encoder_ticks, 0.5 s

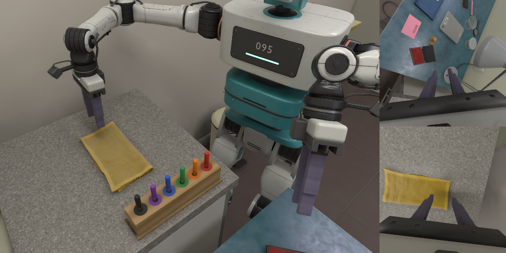R joints 96 67 -90 98 -90 91 45, 476 -385 954, 8 -2 -100, -24 -97 0, 60. L joints 132 52 -113 127 -94 87 7, 451 257 1064, 46 22 -86, 77 38 51, 34. Torso joints 347. Base. Camera 802 261 1517, -58 -46 -68, -62 79 0
3140,2807,1019,3161,1022,3087,2557,60,3555,2638,763,3496,983,3043,2128,34,347,0,0,2048

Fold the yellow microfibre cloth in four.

3127,2811,1016,3161,1015,3072,2548,60,3554,2635,764,3494,983,3044,2129,34,347,0,0,2048
